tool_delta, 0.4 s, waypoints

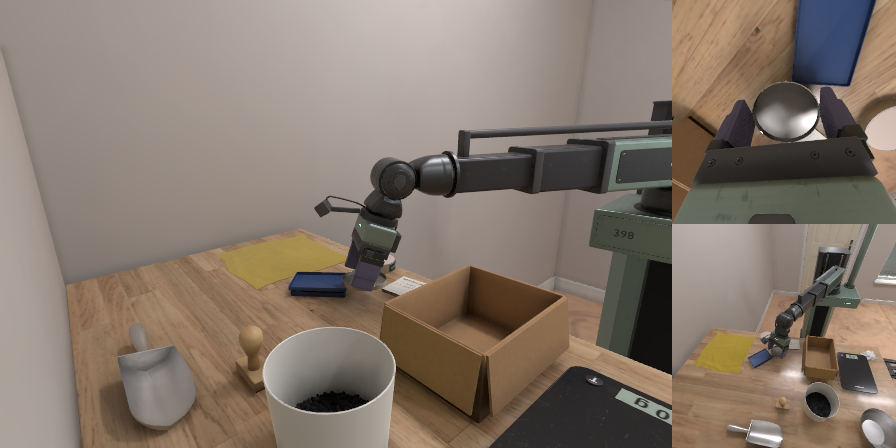R 32 277 626, -34 94 -4, -9 1 100, 80. Base. Camera 336, -1 28 96, 100 4 0

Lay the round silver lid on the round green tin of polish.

R469588488489500529496 B500500500
